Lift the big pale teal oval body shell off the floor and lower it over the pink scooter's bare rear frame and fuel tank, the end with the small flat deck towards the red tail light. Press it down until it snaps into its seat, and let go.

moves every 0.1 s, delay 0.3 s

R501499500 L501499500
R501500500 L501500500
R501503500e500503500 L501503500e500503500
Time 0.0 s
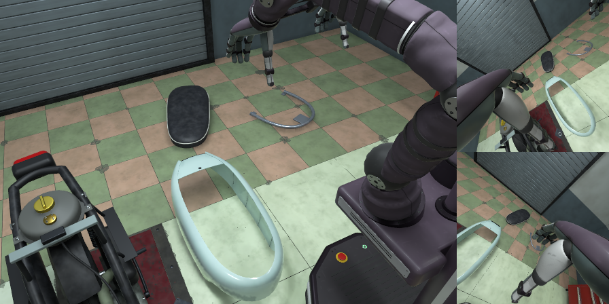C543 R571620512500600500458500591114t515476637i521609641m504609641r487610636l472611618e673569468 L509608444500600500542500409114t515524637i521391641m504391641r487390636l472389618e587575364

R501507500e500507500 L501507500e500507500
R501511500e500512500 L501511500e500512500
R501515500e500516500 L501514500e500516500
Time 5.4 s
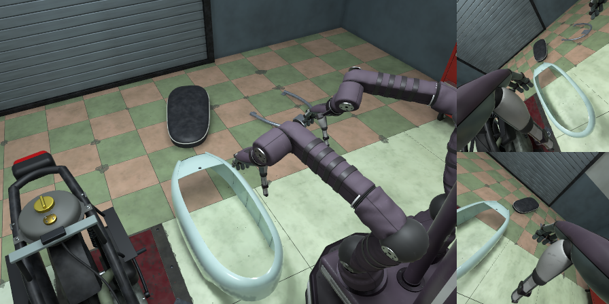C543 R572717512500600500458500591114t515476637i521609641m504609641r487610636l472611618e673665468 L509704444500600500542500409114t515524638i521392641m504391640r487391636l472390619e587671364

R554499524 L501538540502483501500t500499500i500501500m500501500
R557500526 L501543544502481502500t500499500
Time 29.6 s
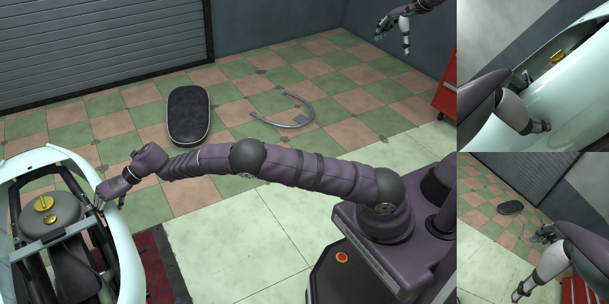C543 R630641535500600500458500591114t515476637i521609641m504609641r487610636l472611618e712595454 L388726435467593485582536544029t521499641i521450641m504462636r488459635l472442621e503649409

L501524496
L501519496
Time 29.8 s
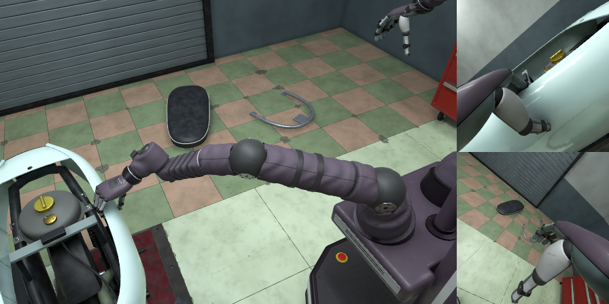C543 R630641535500600500458500591114t515476637i521609641m504609641r487610636l472611618e712595454 L388727435467593486582536544029t520499641i521449641m504462636r488459635l472442621e503649408

L501513496
L501508496492498508500
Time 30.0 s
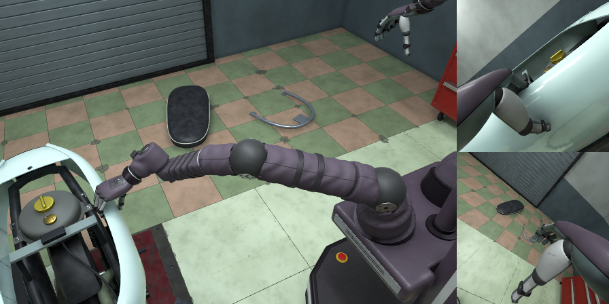C543 R630641535500600500458500591114t515476637i521609641m504609641r487610636l472611618e712595454 L388727435467593486582536544028t520499641i521449641m504462636r488459635l472442621e503649408

L501502497
L501497497
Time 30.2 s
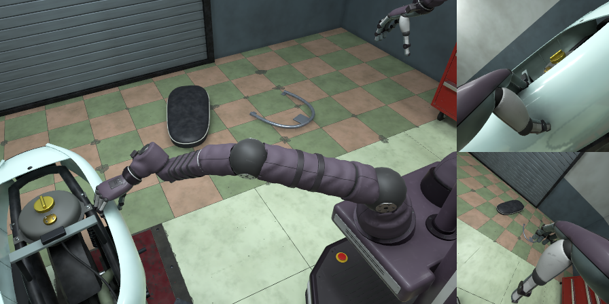C543 R630641535500600500458500591114t515476637i521609641m504609641r487610636l472611618e712595454 L388727435467593486583535544028t520499641i521449641m504462636r488459635l472442621e503649408

L501493497
L501491497
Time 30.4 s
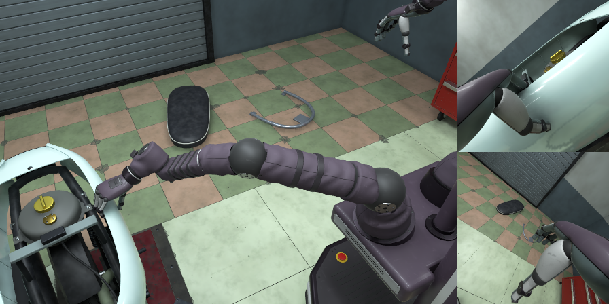C543 R630641536500600500458500591114t515476637i521609641m504609641r487610636l472611618e712595454 L388726435468594486583535544028t520499641i521450641m504462636r488459635l472442621e503649408

L501490497
L501489497
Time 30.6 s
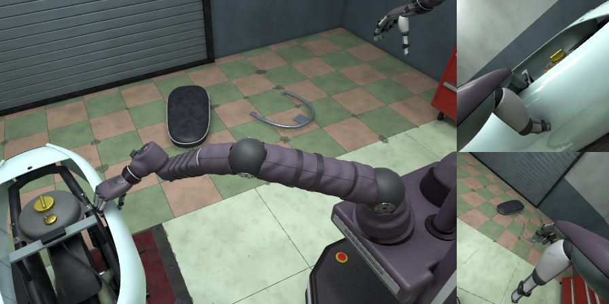C543 R629641536500600500458500591114t515476637i521609641m504609641r487610636l472611618e712595454 L388726435468594485583535544028t521499641i521450641m504462636r488459635l472442621e504648409

hold
hold
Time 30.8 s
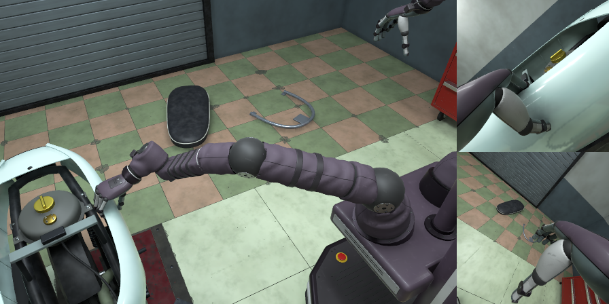C543 R629641536500600500458500591114t515476637i521609641m504609641r487610636l472611618e712595454 L388726435468594485583535544028t521499641i521450641m504462636r488459635l472442621e504648409

L500496497499499500500t497468496i498516494r500501499
L500497497t499489500i500506498l500501500
L500498497t500502500i500498500m500499500r500499500l500498500
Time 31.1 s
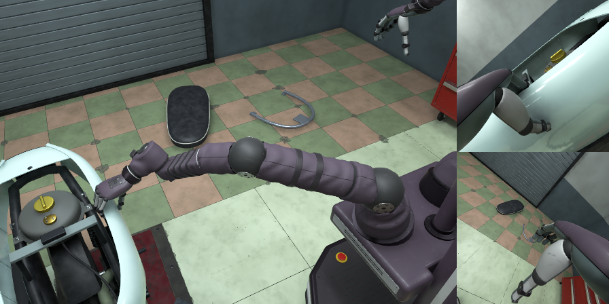C543 R629641536500600500458500591114t515476637i521609641m504609641r487610636l472611618e712595454 L388726435468594485583535544028t521499641i521449642m504462636r488459635l472442621e504648409

Lt500504499i500494501m500496500r500496501l500497500
Lt500505499i500492501m500494500r500496500l500497500
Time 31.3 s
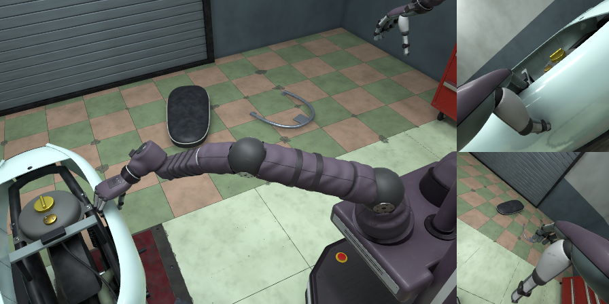C543 R630641536500600500458500591114t515476637i521609641m504609641r487610636l472611618e712595454 L388726435472595487584531545026t521498641i520452641m504462636r488460634l472443621e503648409

L502501499t496504498i500483499m499473503r499472501l499484500
L501497500t494511498i500472499m499460504r498459502l500474500
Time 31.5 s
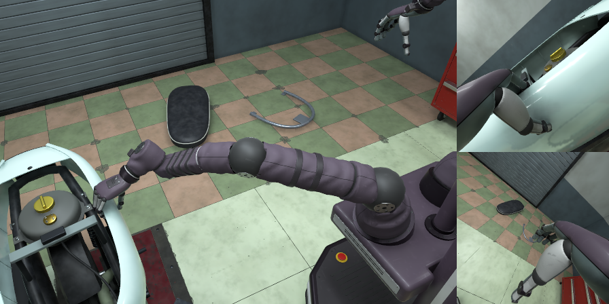C543 R630641536500600500458500591114t515476637i521609641m504609641r487610636l472611618e712595454 L387725434470594485583533545033t522503641i521449641m504461636r488458635l472441621e504648409

L500489499500500501500t495520497i500466500m500459504r499456501l501469501
L499478499t500519497i500462500m500463502r501460500l501468500
